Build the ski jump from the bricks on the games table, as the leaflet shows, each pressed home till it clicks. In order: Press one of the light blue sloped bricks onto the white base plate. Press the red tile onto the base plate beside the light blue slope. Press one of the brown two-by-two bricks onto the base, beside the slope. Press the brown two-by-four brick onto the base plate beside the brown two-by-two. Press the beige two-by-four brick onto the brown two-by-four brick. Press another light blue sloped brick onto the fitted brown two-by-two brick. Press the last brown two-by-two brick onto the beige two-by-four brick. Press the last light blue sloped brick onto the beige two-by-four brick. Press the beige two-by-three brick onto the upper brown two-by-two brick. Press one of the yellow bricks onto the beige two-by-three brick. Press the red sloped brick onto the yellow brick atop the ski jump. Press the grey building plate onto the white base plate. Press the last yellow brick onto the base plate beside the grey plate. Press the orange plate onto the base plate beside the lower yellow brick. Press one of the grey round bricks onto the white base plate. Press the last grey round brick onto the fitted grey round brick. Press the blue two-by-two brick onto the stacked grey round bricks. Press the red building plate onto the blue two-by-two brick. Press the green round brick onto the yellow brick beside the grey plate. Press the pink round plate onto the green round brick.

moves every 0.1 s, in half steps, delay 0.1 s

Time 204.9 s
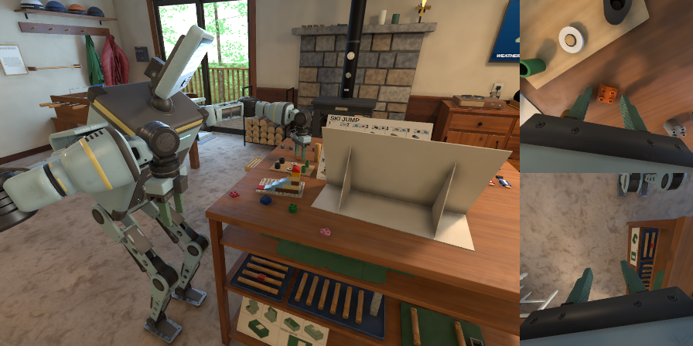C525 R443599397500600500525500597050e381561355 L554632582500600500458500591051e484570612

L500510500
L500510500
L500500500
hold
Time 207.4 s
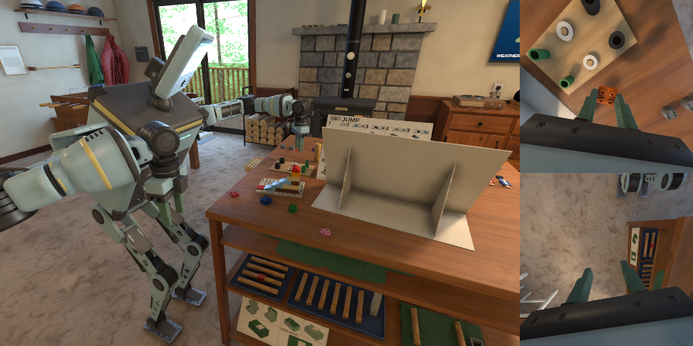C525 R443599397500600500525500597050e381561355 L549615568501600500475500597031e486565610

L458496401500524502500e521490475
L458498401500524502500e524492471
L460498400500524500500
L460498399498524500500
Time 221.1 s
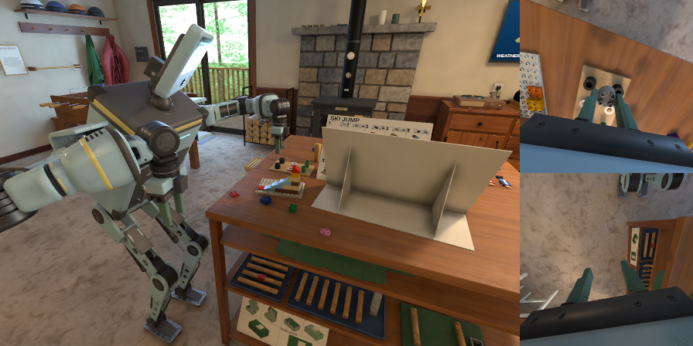C525 R443599397500600500525500597050e381562355 L521613553500600501531499595030e480569616

L460500399498494500500
L458502397500494502500
L460506399500494502500e556492437
L461518406498496500500e550496433
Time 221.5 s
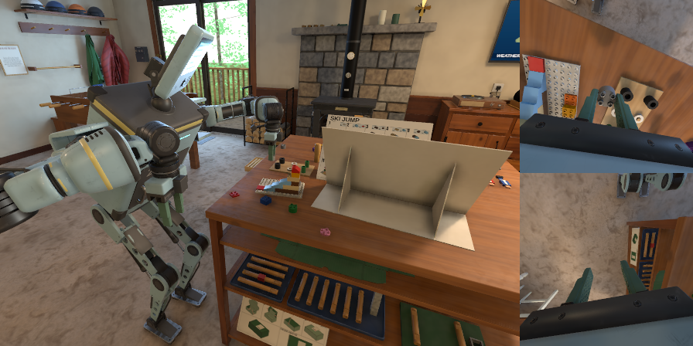C525 R443599397500600500525500597050e381562355 L513613534500600501527499596030e488568607

L467532418498496500500e542504440
L477544445498496500500e529514454
L488552471500496500500e515518475
L495544490e504516492
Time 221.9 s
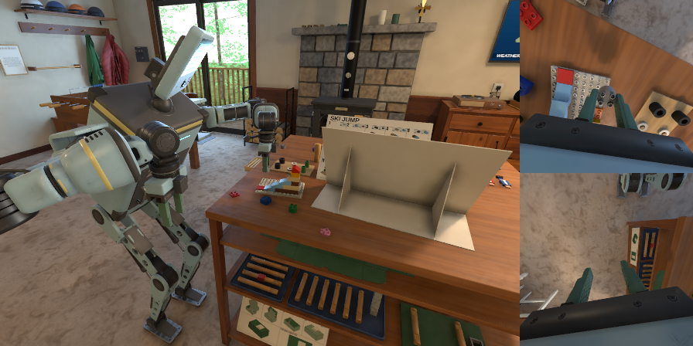C525 R443599397500600500525500597050e381562355 L507623518500600501523499597030e498570594

L498530496e502510496
Re498498500 L500516500
hold
hold
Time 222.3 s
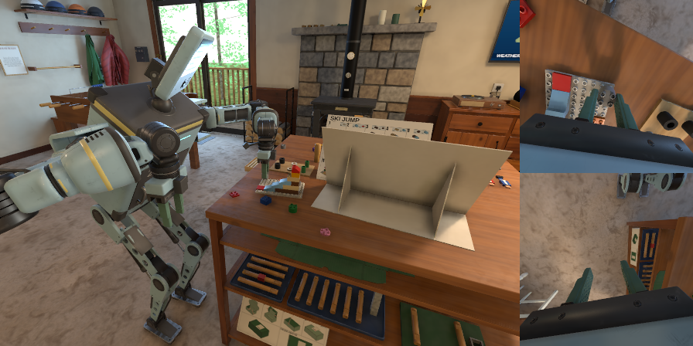C525 R443599397500600500525500597050e381562355 L507627517500600500523500597030e498571593

hold
hold
L500506496
L500512494498500500500
L500510496
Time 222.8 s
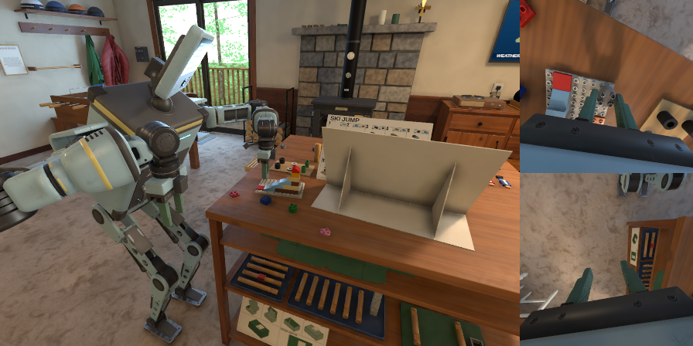C525 R443599397500600500525500597050e381561355 L507628517500600500523500597030e499571593

hold
hold
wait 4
L500500500500502500500
hold
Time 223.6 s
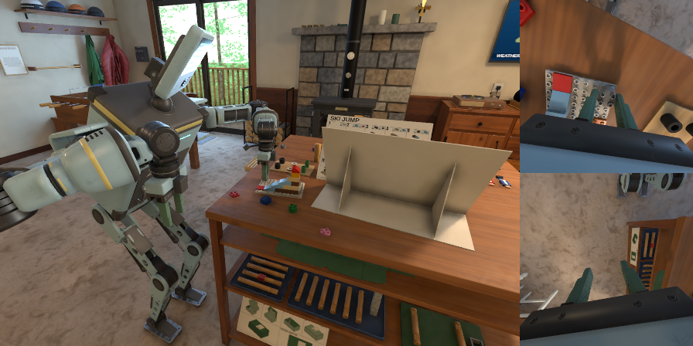C525 R443599397500600500525500597050e381561355 L507628517500600500524500597030e498571593

L500504500
L500506500
L500510500
L500514500
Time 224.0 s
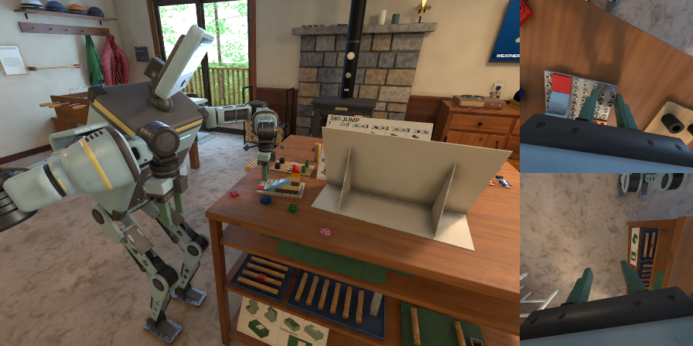C525 R443599397500600500525500597050e381561355 L507629517500600500524500597030e498572593

L500520500
L500524500
hold
L500522500
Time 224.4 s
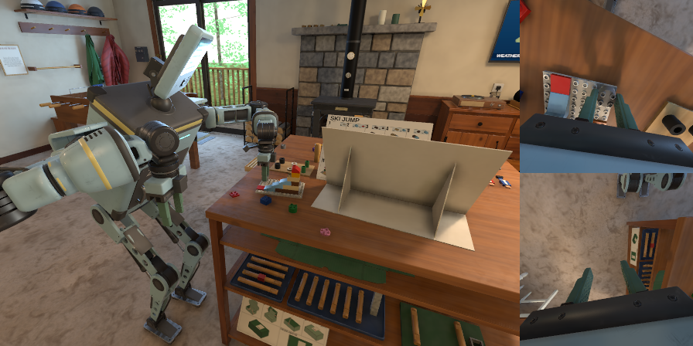C525 R443599397500600500525500597050e381561355 L507630517500600500524500597030e498572593

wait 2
L500512500
L500504500500500502520
L500502500
hold
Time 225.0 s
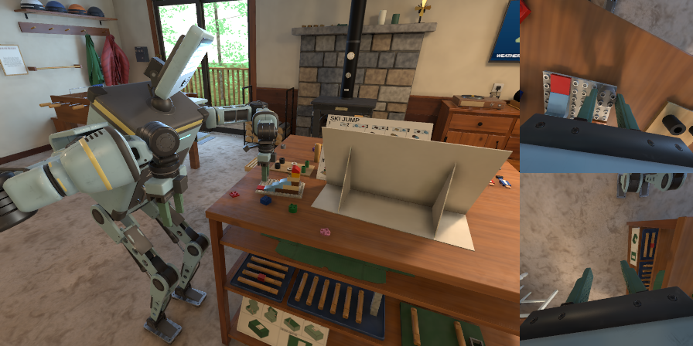C525 R443599397500600500525500597050e381561355 L507630517500600500524500597047e499572593

hold
L500496500
L500484500
L502468502
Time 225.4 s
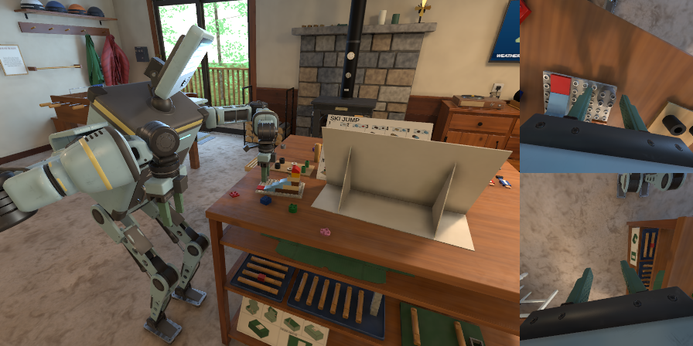C525 R443599397500600500525500597050e381561355 L507630517500600500524500597050e498572593

L507452520
L513444545
L520456571500502500500
L525476592
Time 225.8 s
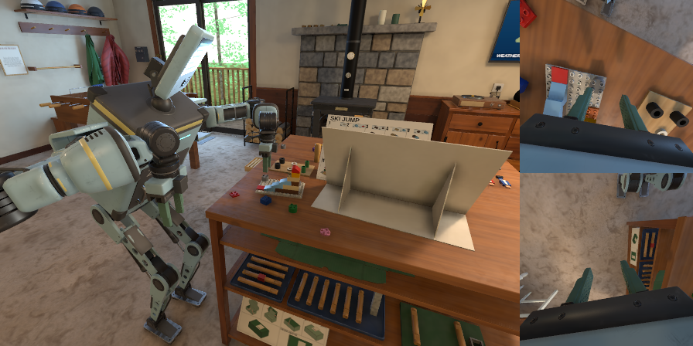C525 R443599397500600500525500597050e381561355 L510619526500600499524501597050e493569601

L528490602502502500500
L528496602
L528496604502502500500
L528496602
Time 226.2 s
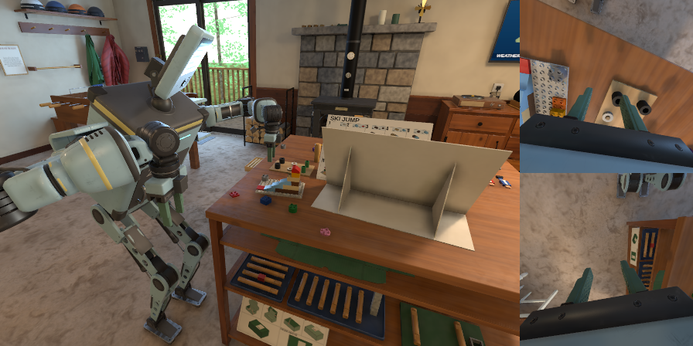C525 R443599397500600500525500597050e380561355 L515617545500600500525500597050e483570613

L530498602500502500500
L528498602
L528498604
L528498602502502500500
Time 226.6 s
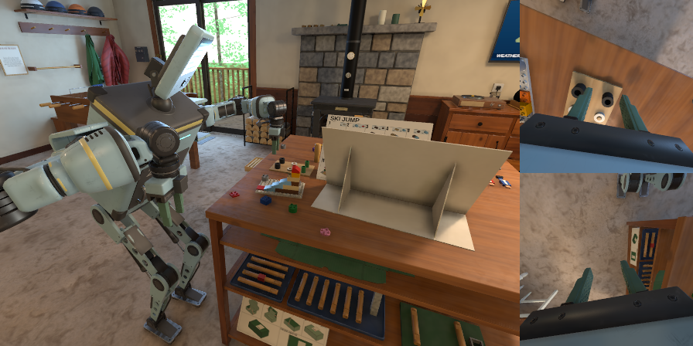C525 R443599397500600500525500597050e380561355 L521616568500600499527501596050e470570623

L528498602
L530498602
L530496602500502498500
Re500500498 L528496602e479506509
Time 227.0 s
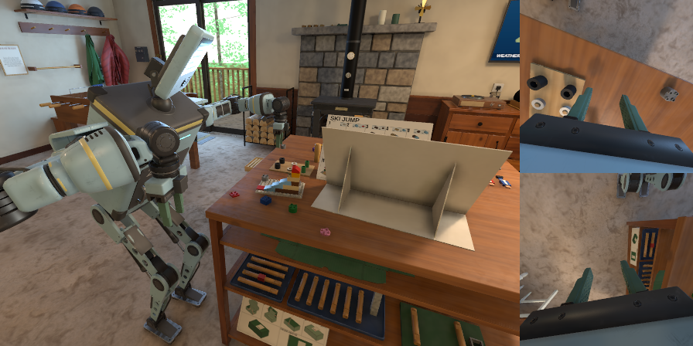C525 R443599397500600500525500597050e380561355 L527616591499600500528500596050e462570628

L528498602e488506507
L530500600502502500500e496502504
L528508596502502500500e502500502
L525518588e504502498
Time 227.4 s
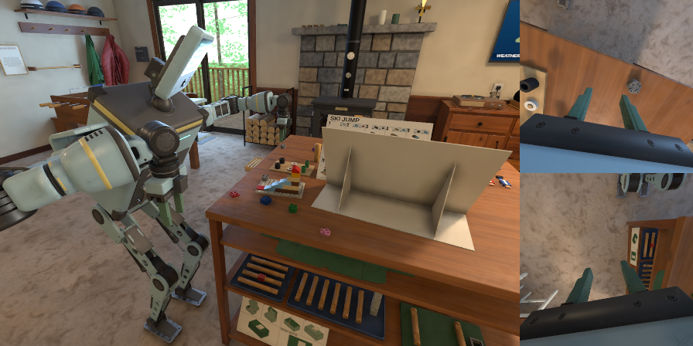C525 R443599397500600500525500597050e380561355 L533616613500600500529500596050e459571629

L518532565
L512540539502502500500
L505538516
L502528504
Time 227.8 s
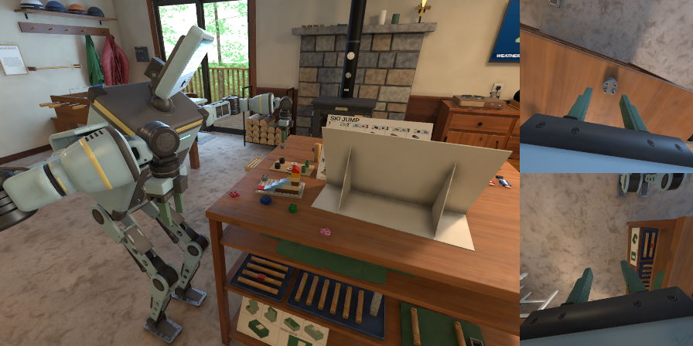C525 R443599397500600500525500597050e380561355 L536623625499600500530500595050e460571629

L500516500
hold
hold
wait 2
L496506504498496498500
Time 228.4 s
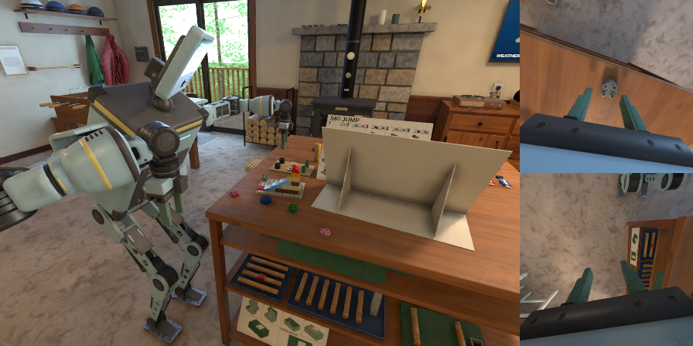C525 R443599397500600500525500597050e380561355 L536626625499600501530500595050e460571629

L494514508498492498500
L494522506
L498524502
L500522500
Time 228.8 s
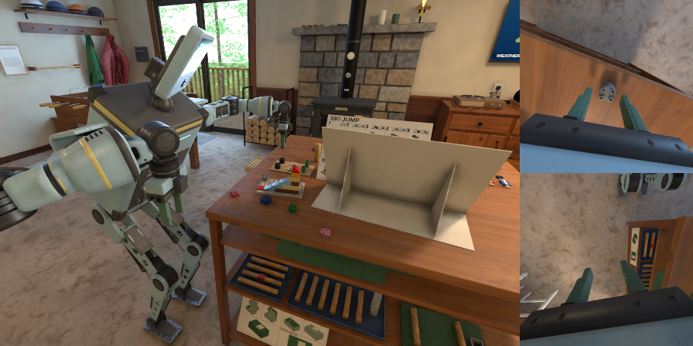C525 R443599397500600500525500597050e380561355 L535629626500600500527500596050e458572629

L500514500
L500506500
hold
hold
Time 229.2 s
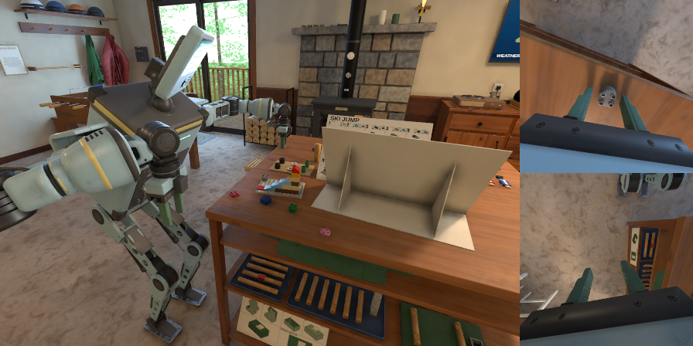C525 R443599397500600500525500597050e381561355 L535632626500600500527500596050e459572629

L500500500500500500460
L500500500500500500460
L500500500500500500460
L500500500500500500469
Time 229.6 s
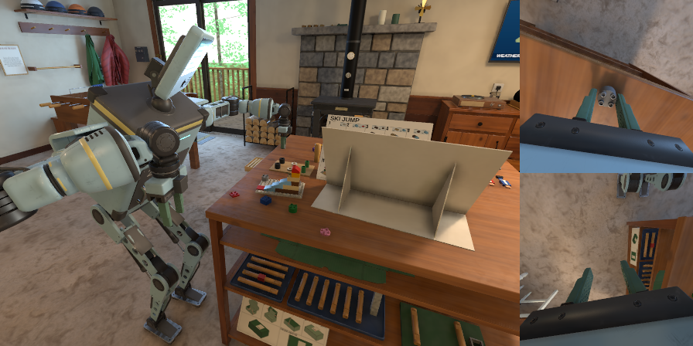C525 R443599397500600500525500597050e380561355 L535632626500600500527500596031e459572629

hold
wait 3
L500484500
L498466496
L485452475
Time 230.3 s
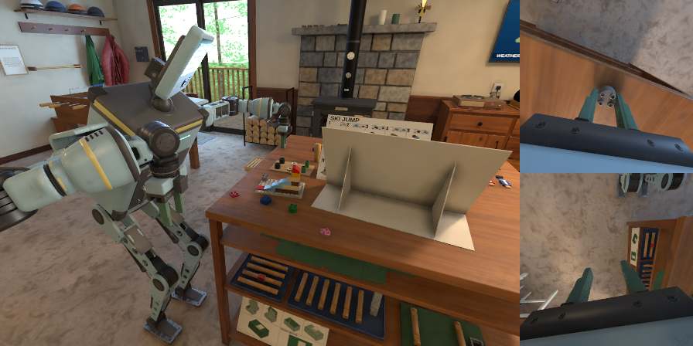C525 R443599397500600500525500597050e380561355 L535629626501600500527500596030e458572629

L469448450
L454458429500498500500e469504512
L445474417e471506512
L441484408e473506510
